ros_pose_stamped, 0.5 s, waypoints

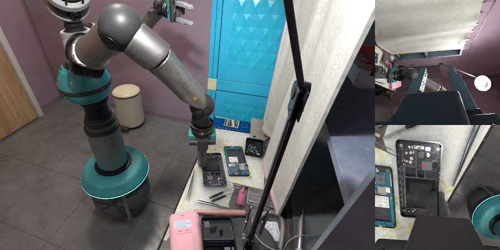R 276 -474 716, 3 -1 -100, -90 43 -3, 1. L 390 -154 1114, 10 -99 -1, 0 -1 100, 40. Camera 19 -903 1246, 35 72 -60, 90 -44 -1
right_pose: {position: {x: 0.2762, y: -0.4743, z: 0.7163}, orientation: {x: -0.534, y: 0.845, z: -0.011, w: 0.011}}
right_gripper: {position: 0.0006}
left_pose: {position: {x: 0.3896, y: -0.1541, z: 1.1139}, orientation: {x: 0.710, y: 0.035, z: 0.038, w: 0.703}}
left_gripper: {position: 0.0402}

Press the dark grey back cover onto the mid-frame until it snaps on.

right_pose: {position: {x: 0.2762, y: -0.4742, z: 0.7173}, orientation: {x: -0.534, y: 0.845, z: -0.012, w: 0.010}}
right_gripper: {position: 0.0122}
left_pose: {position: {x: 0.3896, y: -0.1544, z: 1.1139}, orientation: {x: 0.710, y: 0.035, z: 0.038, w: 0.703}}
